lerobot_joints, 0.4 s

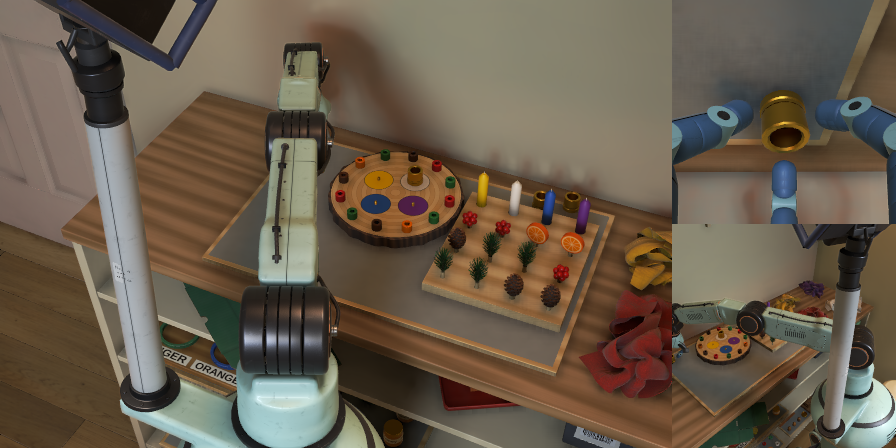R joints -26 74 27 -3 57 -41, 683 351 46, 24 13 -96, 35 91 21, 46, tips 0 -31 147, 27 16 146, -27 16 147. Torso joints 296. Base. Camera -690 -456 1258, 64 35 -68, 45 -89 -4
{"j1.pos": -26.5, "j2.pos": 74.0, "j3.pos": 27.0, "j4.pos": -2.8, "j5.pos": 57.5, "j6.pos": -40.8, "grip.pos": 32, "thumb_x.pos": 0.0, "thumb_y.pos": -30.7, "thumb_z.pos": 147.0, "index_x.pos": 27.0, "index_y.pos": 15.6, "index_z.pos": 146.5, "middle_x.pos": -27.0, "middle_y.pos": 15.8, "middle_z.pos": 146.8, "t1.pos": 295.7, "forward.pos": 0.0, "left.pos": 0.0, "turn_left.pos": 0.0}

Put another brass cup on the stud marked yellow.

{"j1.pos": -26.4, "j2.pos": 74.8, "j3.pos": 26.8, "j4.pos": -2.8, "j5.pos": 56.9, "j6.pos": -40.8, "grip.pos": 31, "thumb_x.pos": 0.0, "thumb_y.pos": -27.7, "thumb_z.pos": 147.0, "index_x.pos": 24.9, "index_y.pos": 14.6, "index_z.pos": 146.5, "middle_x.pos": -24.4, "middle_y.pos": 14.2, "middle_z.pos": 146.8, "t1.pos": 295.8, "forward.pos": 0.0, "left.pos": 0.0, "turn_left.pos": 0.0}
